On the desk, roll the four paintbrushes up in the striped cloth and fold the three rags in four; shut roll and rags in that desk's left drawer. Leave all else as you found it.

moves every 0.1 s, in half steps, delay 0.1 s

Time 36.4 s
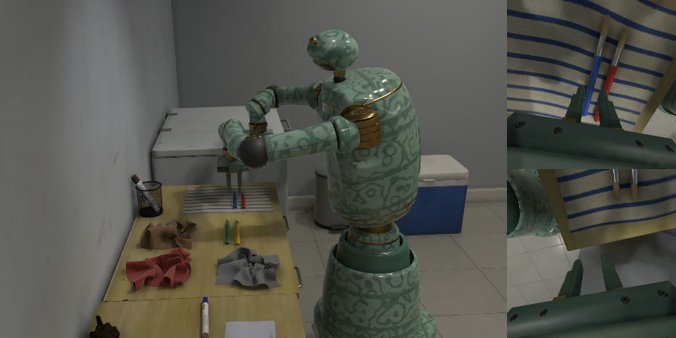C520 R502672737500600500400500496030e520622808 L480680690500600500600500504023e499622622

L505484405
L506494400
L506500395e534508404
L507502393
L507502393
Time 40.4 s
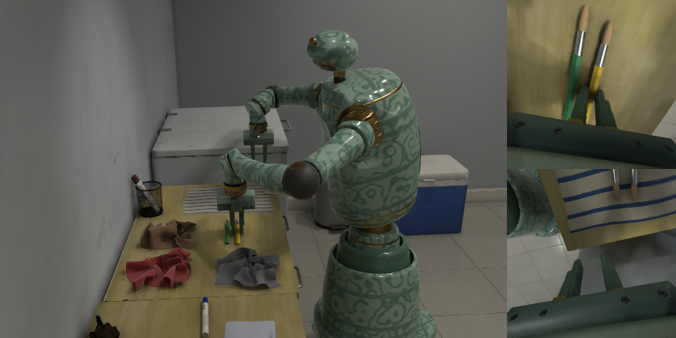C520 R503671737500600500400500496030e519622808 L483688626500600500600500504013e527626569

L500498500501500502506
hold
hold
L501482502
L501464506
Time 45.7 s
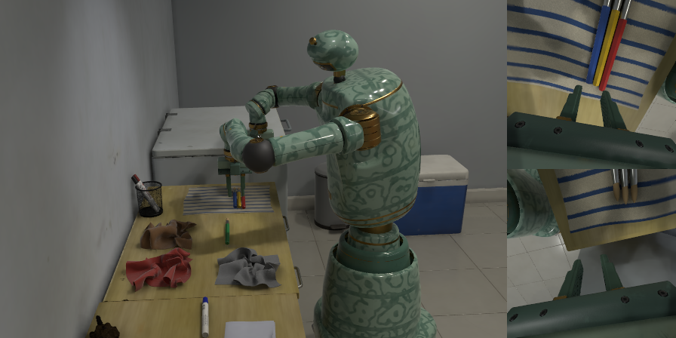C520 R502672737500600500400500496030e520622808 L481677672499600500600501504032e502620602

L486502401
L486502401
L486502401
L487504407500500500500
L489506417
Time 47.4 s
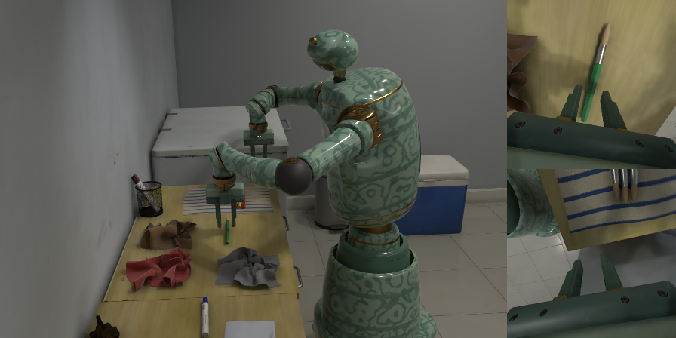C520 R503671737500600500400500496030e520622808 L475684628500600500600500503032e523624573

L502512499
L502506499
L500506500
L500504500
hold
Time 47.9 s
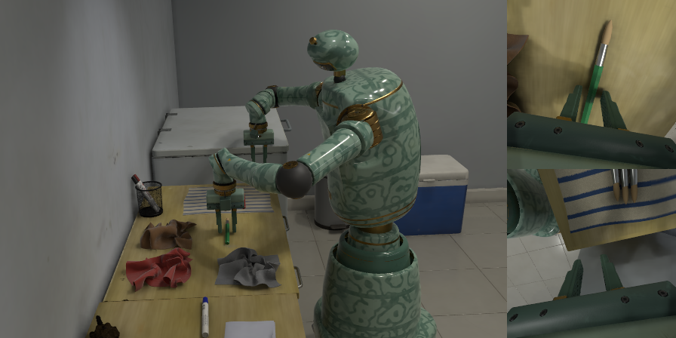C520 R503671737500600500400500496030e520622808 L475688627500600500600500503032e523627573

L503498501500500500496
hold
L500498500500500500496
hold
L500500500500500500496
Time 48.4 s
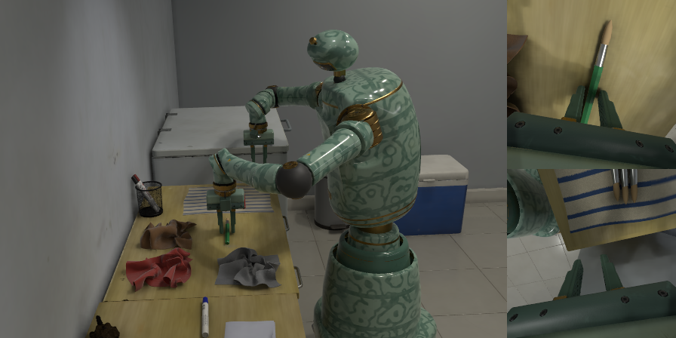C520 R503671737500600500400500496030e520622808 L475688628500600500600500503024e523627573

hold
L502498499500500500496
hold
L501498502501500502496
L501500502
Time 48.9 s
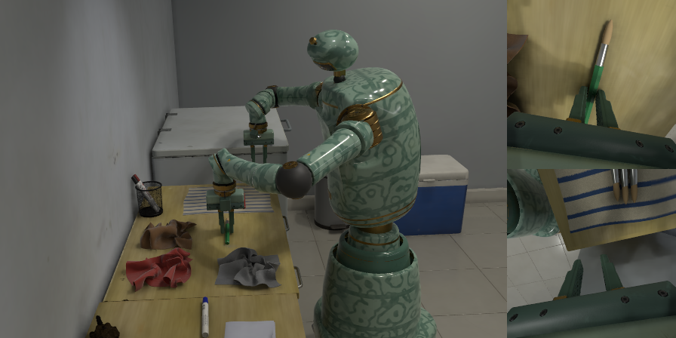C520 R503671737500600500400500496030e520622808 L475688627500600500600500503016e523627573

L500500500500500500497
hold
L502500499500500500497
L502500499500500500497
L502500499500500500497
L500500500500500500497
L500500500500500500497
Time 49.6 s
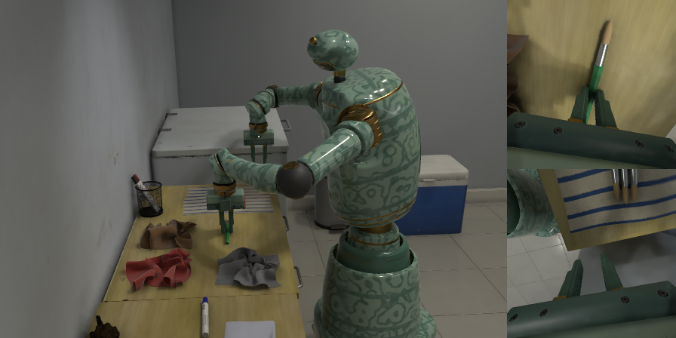C520 R503671737500600500400500496030e520622808 L475688627500600500600500503013e523627573

L500500500500500500497
L500500500500500500497
L501496502500500500497
L502482503498500501497
L501466506498500501497
L501462513500500500497
L503466524500500500497
L506476541500500500497
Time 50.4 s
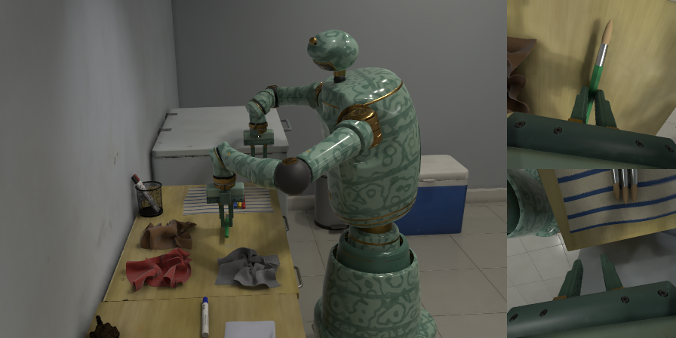C520 R503671737500600500400500496030e520622808 L475682629500600500600500503013e522624573

L507484557500500500497
L508490570500500500497
L509496579500500500497
L510498581500500500497
L509498584500500500497
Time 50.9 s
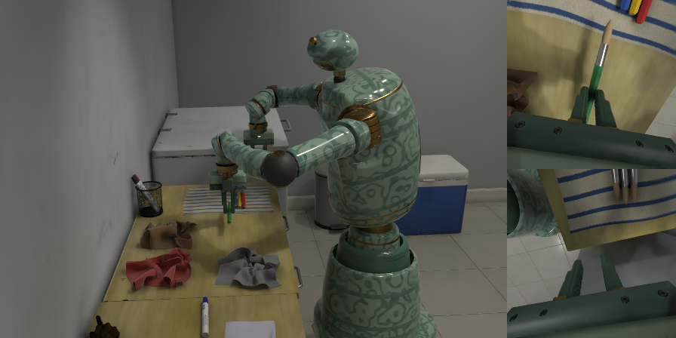C520 R503671737500600500400500496030e520622808 L477678645499600500600501503013e513622582

L510498581502500499497
L511496583502500499497
L508496582500500500506
L509496584
L511498583
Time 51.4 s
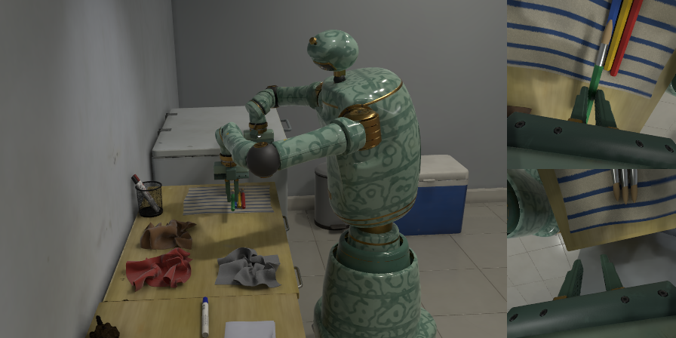C520 R503671737500600500400500496030e520622808 L479678668500600500600500504013e503621600

L510498581e483506572
L508500575
L508504566
L504510549
L504514533
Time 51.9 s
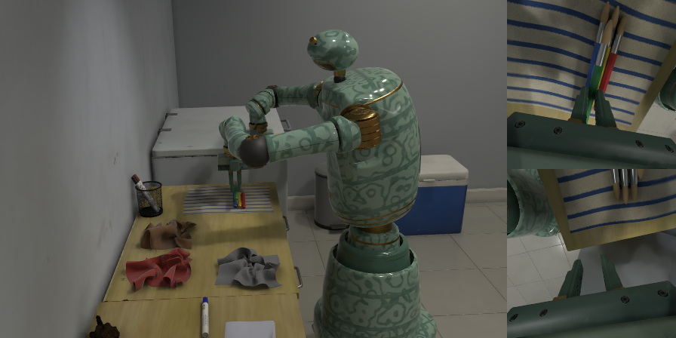C520 R503671737500600500400500496030e520622808 L481678689500600500600500503013e499621619

L502518518
L501518509
L500516504
L501514502
L501510502
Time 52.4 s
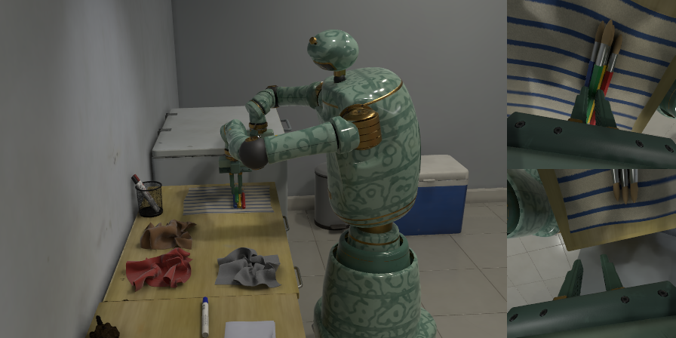C520 R502671737500600500400500496030e520622808 L481683694500600500600500504013e499624624

L500506500
L502504499
hold
hold
L500498500
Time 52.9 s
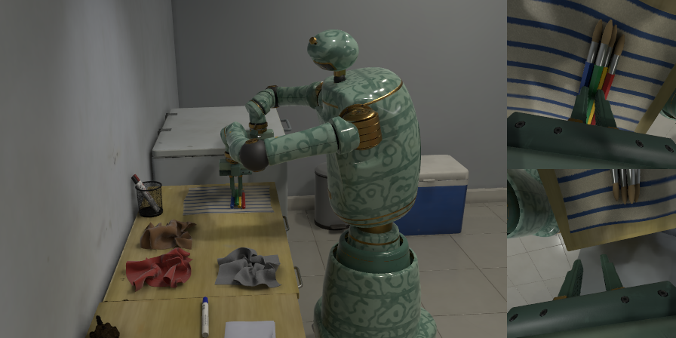C520 R502671737500600500400500496030e520622808 L481685694500600500600500503013e499626624

hold
hold
L501498502500500500510
L501498502500500500509
L502498499
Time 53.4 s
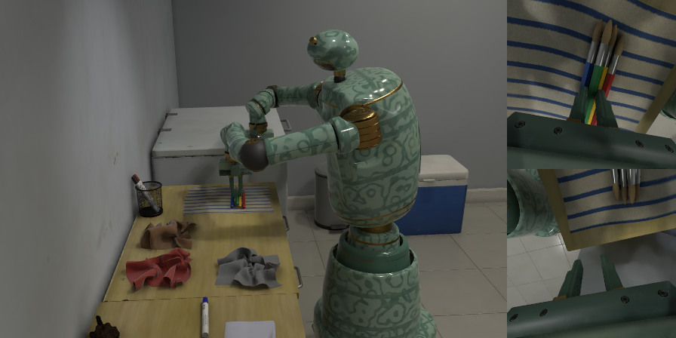C520 R503671737500600500400500496030e520622808 L481685695500600500600500503023e499626624

hold
hold
L500484500
L500464500
L502466499
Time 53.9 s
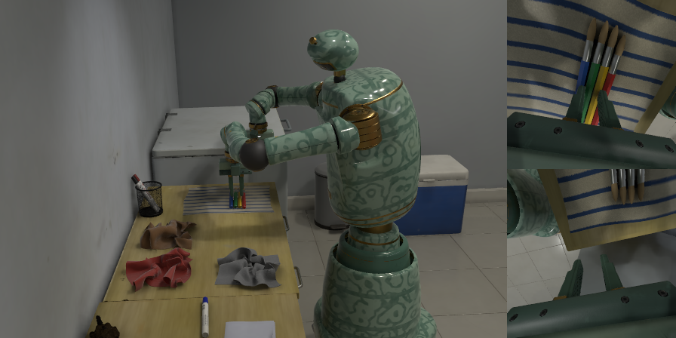C520 R502672737500600500400500496030e520622808 L481684695500600500600500503022e499625624

hold
hold
L500498500
hold
R501500497 L507498496500500500508
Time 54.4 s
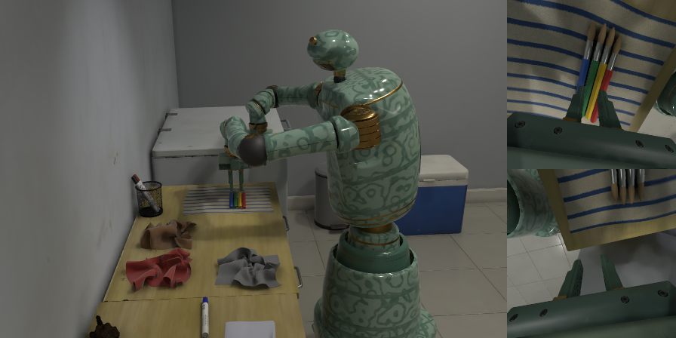C520 R502672737500600500400500496030e520622808 L481680694500600500600500503022e498622624

R503506489 L523494484
R504512479500500500503 L538490470500500500505
R503516467 L546494464
R504518457 L549500461
R506520452 L549504458
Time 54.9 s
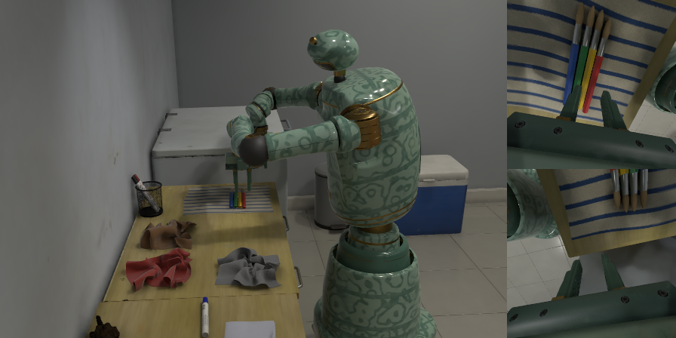C520 R503674733500600500400500496033e516623804 L488678689500600500600500503032e499620617

R506520449500500500503 L549506458499500498504
R506520452 L549508461
R506520461 L542510469e509510469
R505520471 L531512478e506514480
R505518478 L524512485e504512488
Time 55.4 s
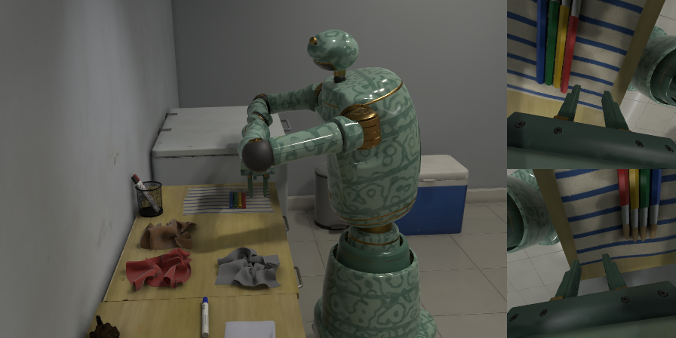C520 R504680720500600500400500496036e508628793 L500680679500600500600500503036e501621606

R503516486 L516514492
R505512492 L512514497
R502508496
hold
hold
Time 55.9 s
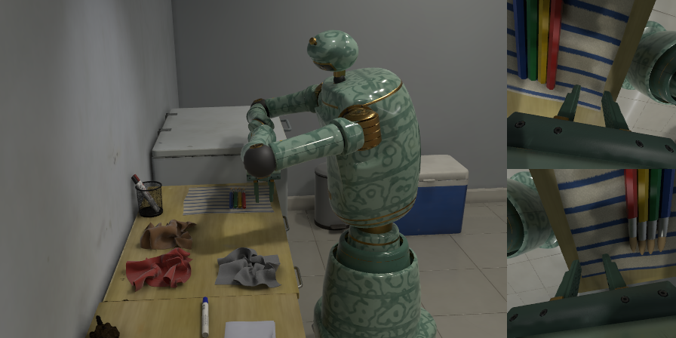C520 R505684716500600500400500496036e506631789 L504684677500600500600500503036e502624604

hold
hold
R501498502
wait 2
R502506499 L500508500
R502512499 L500514500
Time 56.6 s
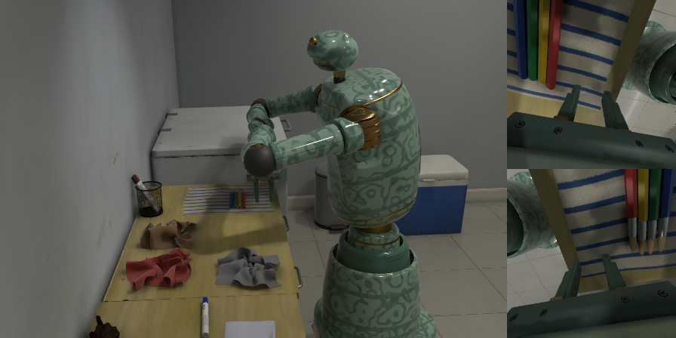C520 R505684717500600500400500496036e507631789 L504684677500600500600500503036e502624604

R503516501 L502516499
R501516502 L502514499
L502508499
R500502500 L501504502
L501500502
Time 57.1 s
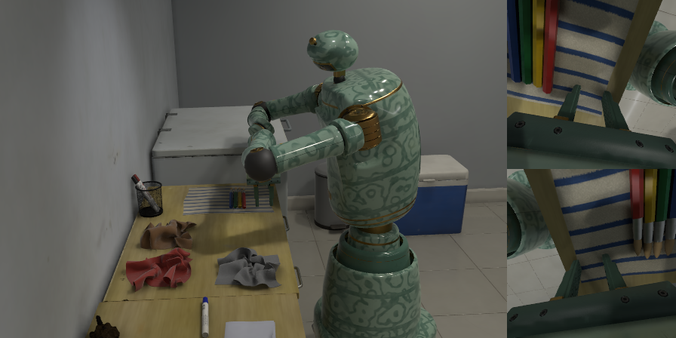C520 R505688717501600500400501496036e507634789 L504687677500600500600500503036e503626604

hold
hold
R502500499 L502502499
R502504499 L502504499
L500504500
R500504500 L500504500
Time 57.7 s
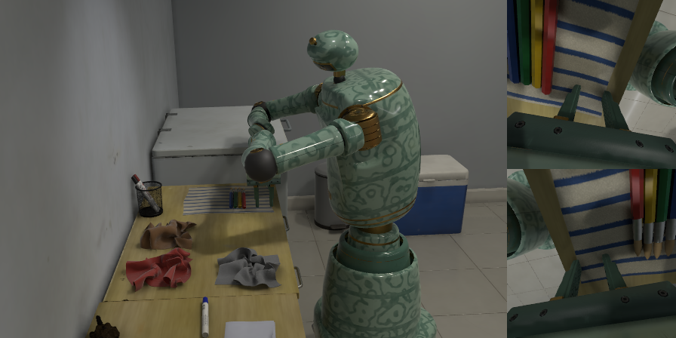C520 R505688717500600500400500496036e508634789 L504688677500600500600500503036e503627605

R500504500
R501504502 L502504499
L500506500
hold
L502504499
R500504500500500500494 L502504499500500500494
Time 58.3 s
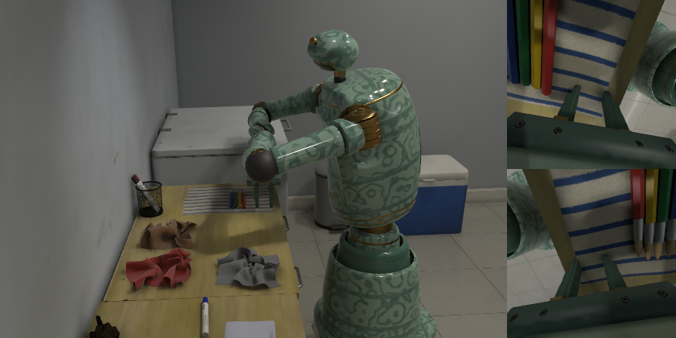C520 R505688717500600500400500496036e508635789 L504689677500600500600500503036e503627605

hold
hold
L500504500
R501504502500500500495 L500504500499500498495
hold
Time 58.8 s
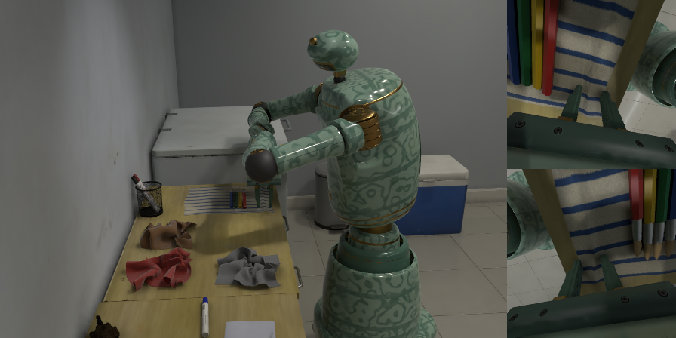C520 R505688716500600500400500496026e508635789 L504689677500600500600500503026e503627604

R500504500500500500496 L500504500500500500496
hold
R501504502500500500495 L502504499500500500495
hold
R500504500501500502495 L502504499500500500495
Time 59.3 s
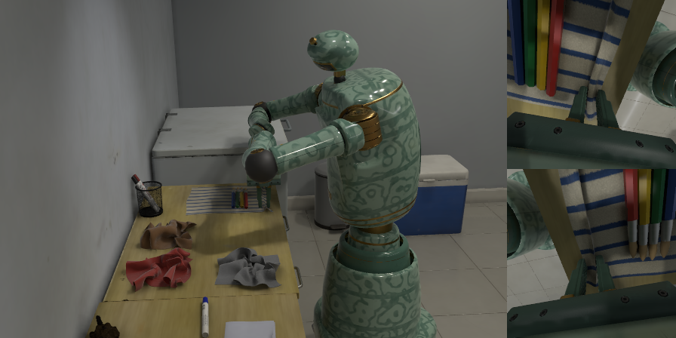C520 R505688717500600499400500496017e508635790 L504689677499600500600501503017e503627605

hold
R500504500500500500497 L500504500500500500497
hold
R501504502500500500497 L500504500499500498497
hold
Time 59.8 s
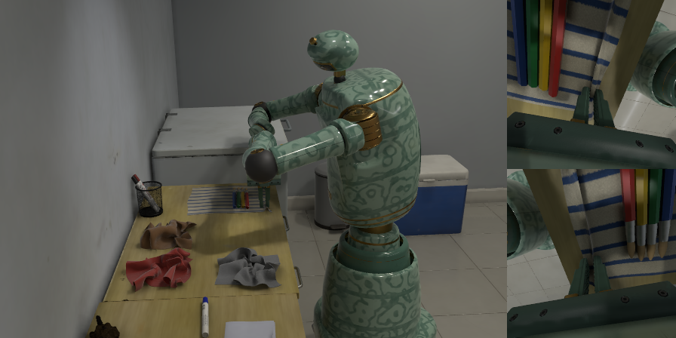C520 R505688716500600499400500496006e508635789 L504689677500600500600500503007e503627605

R501506502502500499497 L500504500500500500500
hold
L500504500500500500497
R501506502 L500504500500500500504
R501504502 L500504500500500500504
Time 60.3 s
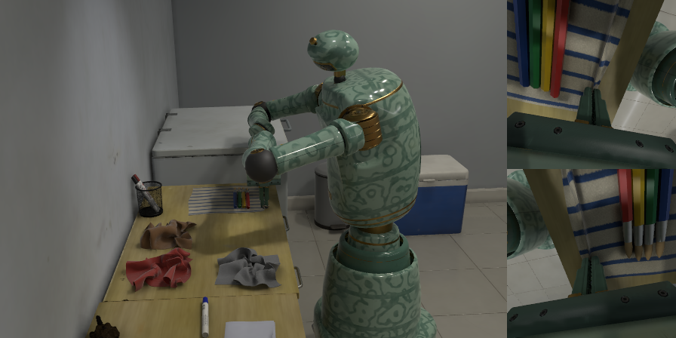C520 R505688716500600500400500496003e507634789 L504689677500600500600500503003e503627605

R501504502500500500504
R501506502
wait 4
R497498502 L499498498
R494492501 L494490499
R491488501502502499500 L493484500
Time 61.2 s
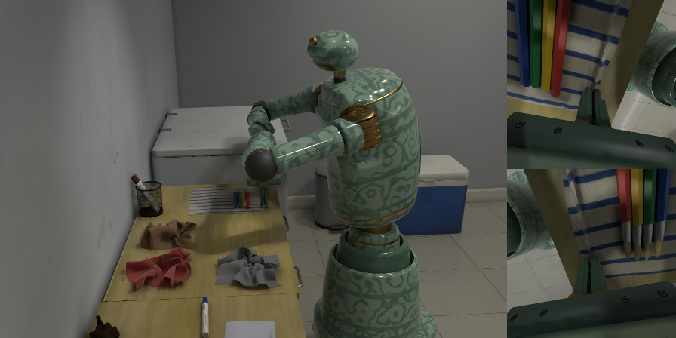C520 R505687716500600500400500496002e507634789 L504688677500600500600500503002e503627605

R489484502502502499504 L492482498
R488482500501502497500 L490482499498500497500
R487482501500500493500 L487482498499500494500
R484482501500500493500 L486482499500500493500
R483480499500500493500 L483480499500500493500
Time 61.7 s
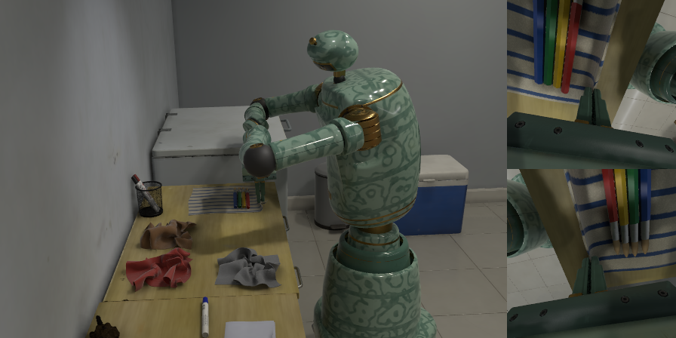C520 R501683716504600500400504497002e506630789 L501684677503600500600497503002e502624605

R483482499500500493500 L480482498500500493500
R479484501500500493500 L478484499499500491500
R478488502501500490500 L478488499501500490500
R477492500501500486500 L474490500500500488500
R474494500501500486500 L471494499499500487500
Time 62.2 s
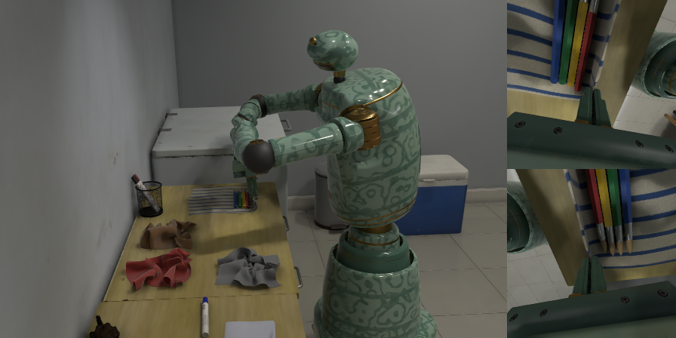C520 R496679716512599500401512497002e504627787 L495679677512599501599488503002e502621605

R469496500500500488500 L471496499499500487500
R471498499500500488500 L471498499502500487500
R474500500502500487500 L473500498502500487500
R475504501502500487500 L474504500500500488500
R475508501500500488500 L477508500500500488500
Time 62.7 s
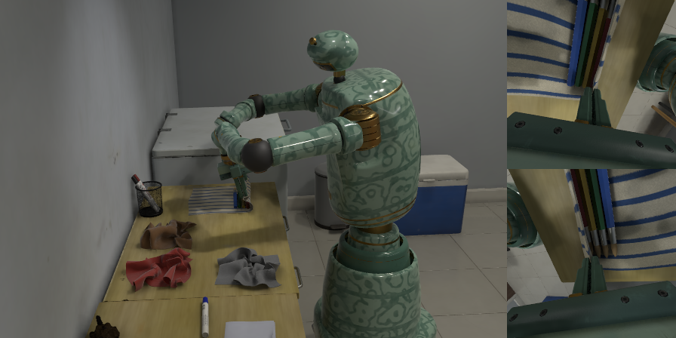C520 R488678716525597501403525497002e502626783 L487679676525597501597475503002e501621608

R477510500500500488500 L478510499500500488500
R478512499502500487500 L478510499500500488500
R479512501502500487500 L476512499500500488500
R479512501500500488500 L477512500500498488500
R479512501500500488500 L478510499500500488500
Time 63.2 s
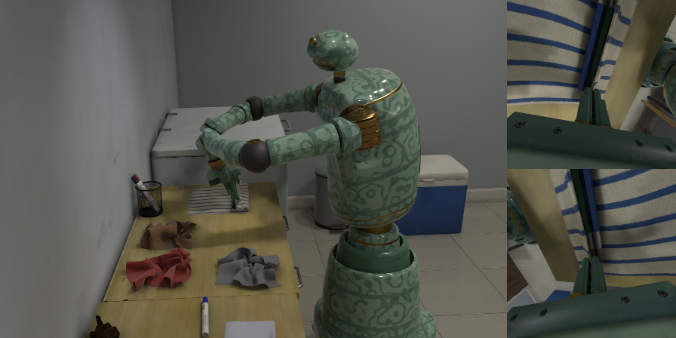C520 R481681716537593501407537497002e499627778 L481682676536593501593464503003e500623614

R481510500501500490500 L480510498501500490500
R488506500501500494500 L487506498501500494500
L497502499
hold
hold
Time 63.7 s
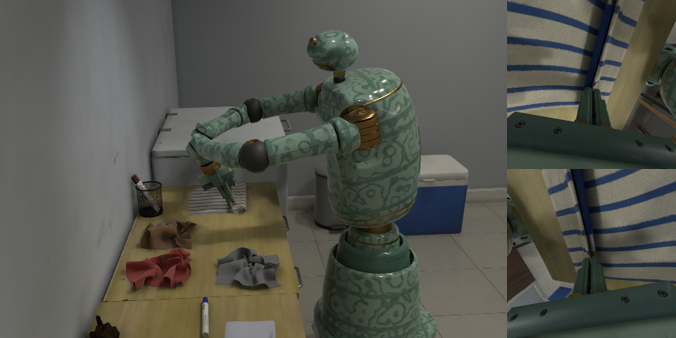C520 R478683716542591501410542497002e498628773 L477684676542591501591458503003e499625619

hold
R500496500500500500520 L499496498500500500520
R497492499 L497494499
R496490498 L496492500
R494492499 L496492500
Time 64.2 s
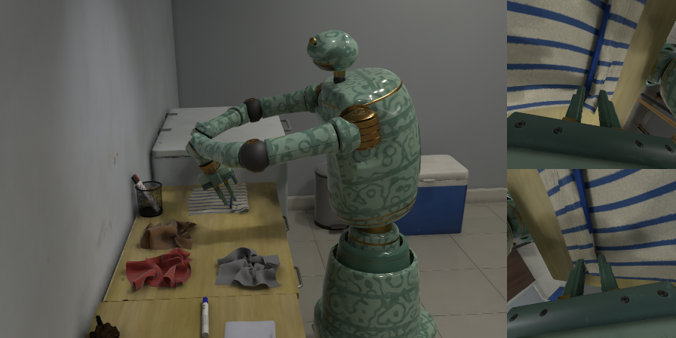C520 R477682716542591501409542497022e498627773 L477683676542591501591458503023e499624619

R490490499499500503500 L493490500499500503500
R487486498500500507505 L488486500499500506505
R487484498500500507500 L486484499500500507500
R486484499500500507503 L484484501500500507503
R481484500500500507500 L483484499501500509500
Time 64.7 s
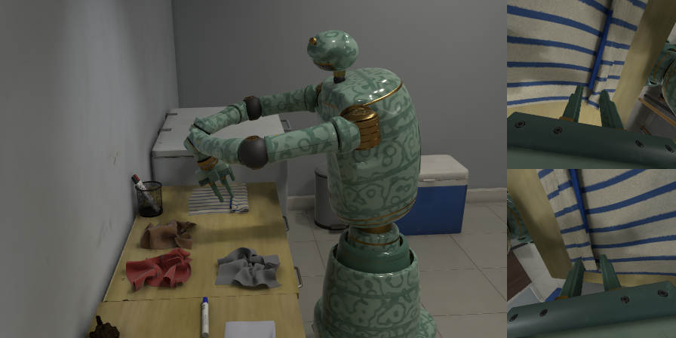C520 R474679715539592501408539497030e497625772 L474680676538592501592462503031e499622619

R479486501501500509500 L481486500499500510500
R476490499500500512500 L474492500500500512500
R469496500499500514500 L469496500499500514500
R465500500499500514500 L467498499499500514500
R464500499501500516503 L462500500499500514503
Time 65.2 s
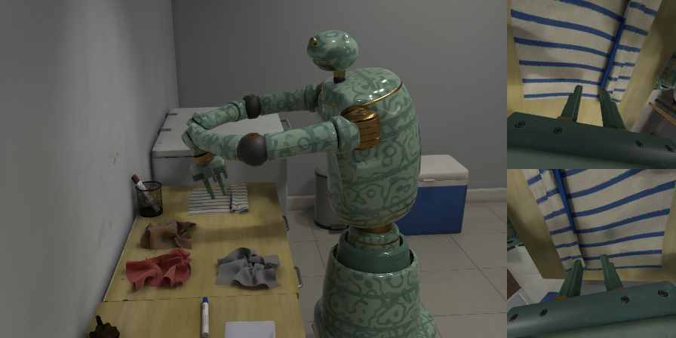C520 R467677715529596501404529497030e496623772 L467678676528596501596472503031e498620620

R464500499501500516500e499512491 L462502500501500516500
R462502500501500516500 L462502500499500517500
R462502500499500517500 L461500498499500517500
R464500499498500515500 L462500500501500516500
R464500499499500514500 L464500499501500516500
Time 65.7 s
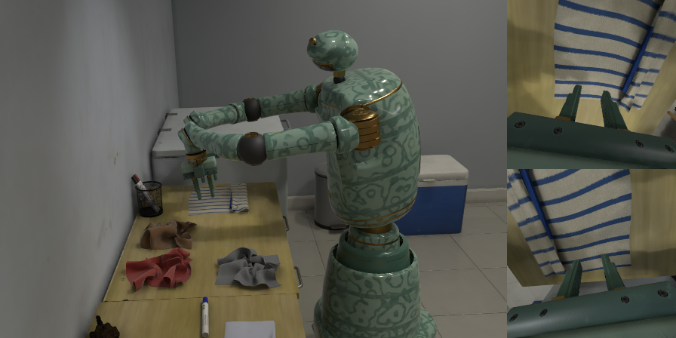C520 R456678715515599500401515497033e496626769 L456678675514599500599486503034e498620623

R461502498501500516503 L462500500501500516503
R462502500501500516500 L462502500501500516500
R467500499499500514500 L467502499499500514500
R479498501499500510500 L480498498499500510500
L493498500
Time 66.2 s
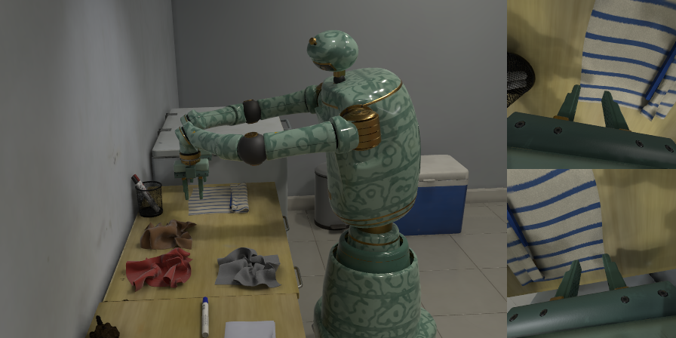C520 R446678714502600500400502497036e496627767 L446679675501600500600499503037e498621625

R500498500 L500498500
hold
R506500499500500500493 L507498500500500500493
R532498499 L533498503
R560498498500500500494 L560498505500500500494
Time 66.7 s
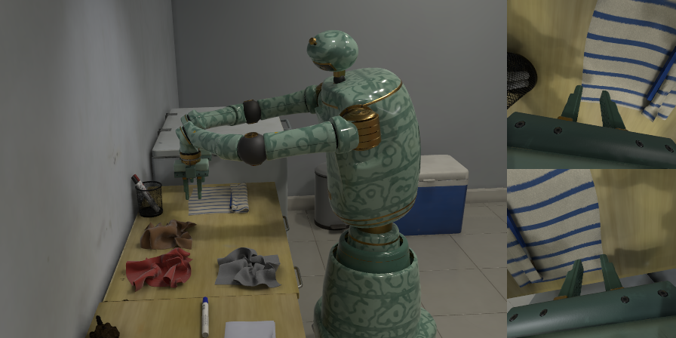C520 R447678714501600500400501497029e496627767 L447679675500600500600500503030e498621624

R573496497 L573498504500500500493
R576498498500500500493 L576498505499498498494
R574498499 L574498506499498498494
R576498498500500500494 L575498508499500498494
R573496497 L574498506499500498493
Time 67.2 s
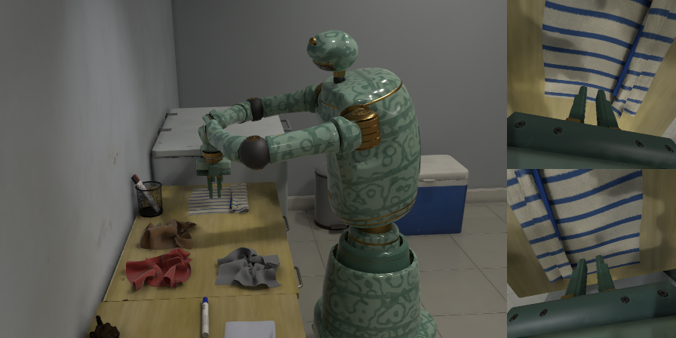C520 R466678714500600500400500497010e499627778 L466679677499600500600501504012e499621614

R572498498501500497497 L573498504501500497496
R570502499 L569502505
R563506499 L563506506
R551512499 L550512505
R537516499 L536516501
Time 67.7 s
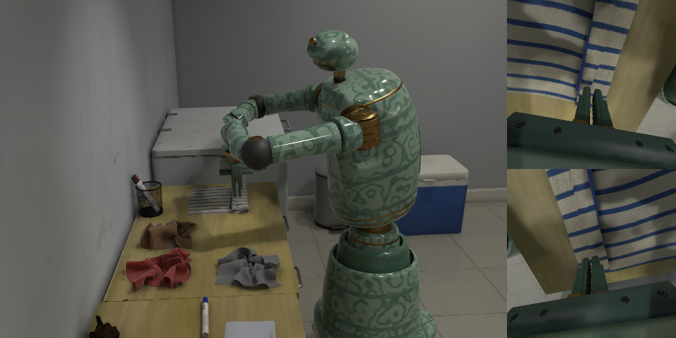C520 R484679714500600500400500497004e502626784 L483679679500600500600500504006e500619609

R521518499 L522518501
R510516501 L509516499500500500504
R503514501e506518499 L502514499500500500504
R498512501 L497512499500500500497
R494508499 L496508500
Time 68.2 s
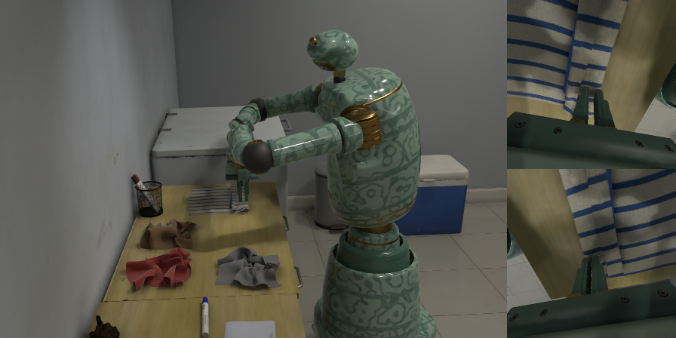C520 R488683714501600500400501497004e503630785 L487684679500600500600500504003e501622608

R493504500 L491504501
R488500500 L488500500
R486500499500500500497 L486498499
R483498499 L483498499
R483498499 L481500500
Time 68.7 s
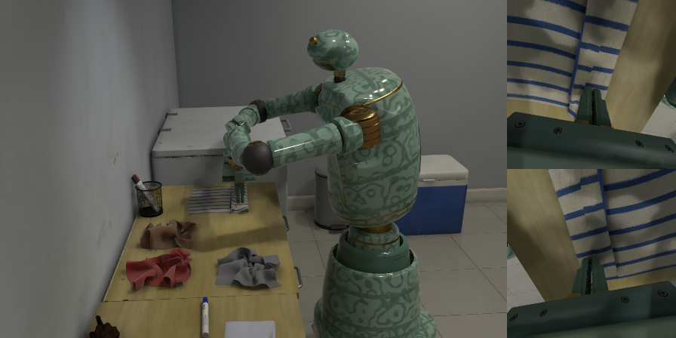C520 R485684714501600500400501497000e504631784 L484685679500600500600500504003e501623609

R481498500501500502506 L481500500
R481500500 L483498499
R481498500 L483498499
R483498499 L482498502
R483498499 L482498502
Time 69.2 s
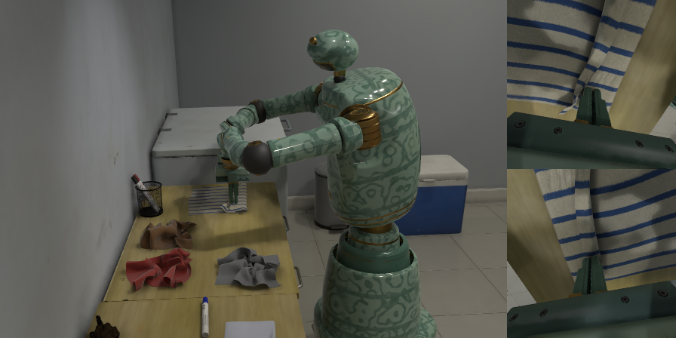C520 R479684714501600501400501497002e503631782 L479685679500600500600500504003e501623610

R483500499 L483500499
R481500500 L483500499
R482498502 L481498500
R484498501 L481498500
R484500501 L484500501
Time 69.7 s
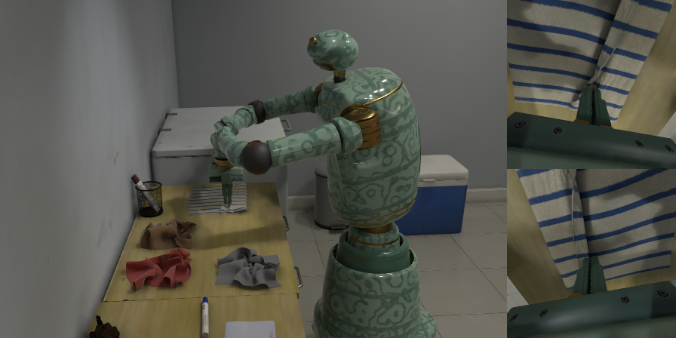C520 R474684714501600500400501497002e502631781 L473685679500600500600500504003e500624611

R490500499 L491500501
L497498499
hold
hold
hold
R500504500 L500504500
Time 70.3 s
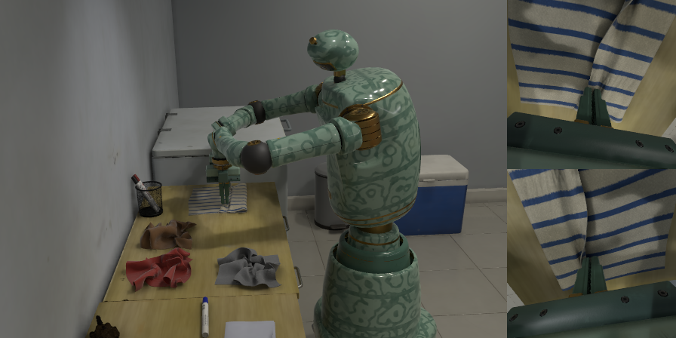C520 R472684713500600501400500497002e501631780 L471685679500600500600500504003e500624612

R498508501 L498510501
R496510500 L496512500
R494508499 L494510499
R492506498 L493506500
R488502500 L488502500
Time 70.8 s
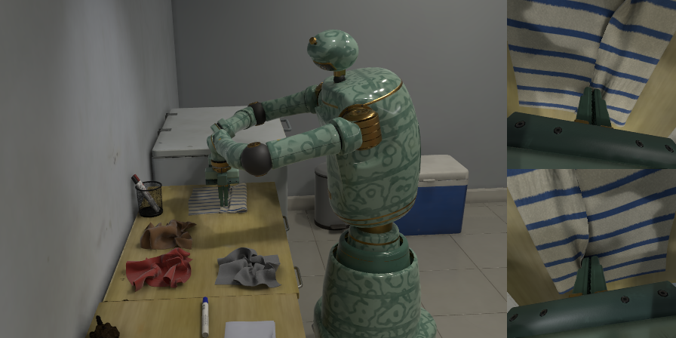C520 R471686713500600501400500497002e502632779 L470687679500600500600500504003e500625613

R487500501 L487500501
R486500499 L486500499
R486500499 L484500501
R486498499 L486500499
R490498499 L493498500
